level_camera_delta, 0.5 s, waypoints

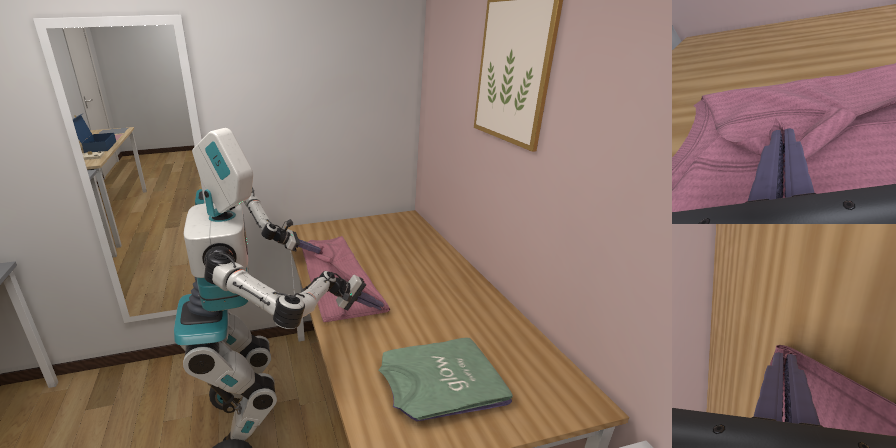R 142 1018 1388, 79 58 19, -56 81 -14, 4. L -120 1009 1837, 84 51 20, 23 0 -97, 4. Base. Camera 1050, -1 43 90, 100 3 0

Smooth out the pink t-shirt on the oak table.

R500501500500500498498 L499506500500499499498 B500500500
